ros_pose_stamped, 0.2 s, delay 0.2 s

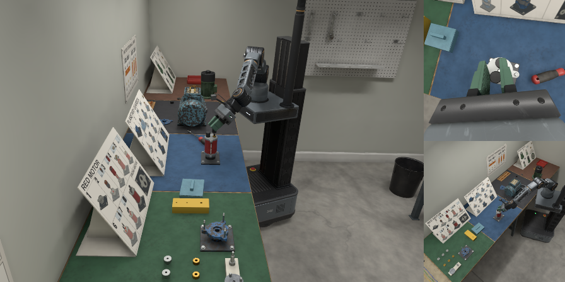R 561 455 180, 74 -1 -68, -1 -100 0, 20. Base. Camera 1173 1795 840, -37 -81 -45, -92 40 4
pose: {position: {x: 0.5605, y: 0.4552, z: 0.1796}, orientation: {x: 0.915, y: -0.006, z: 0.402, w: 0.004}}
gripper: {position: 0.0199}
base: {forward: 0.0000, left: 0.0000, turn_left: 0.000}

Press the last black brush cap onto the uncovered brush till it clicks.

pose: {position: {x: 0.5606, y: 0.4555, z: 0.1720}, orientation: {x: 0.915, y: -0.006, z: 0.402, w: 0.004}}
gripper: {position: 0.0002}
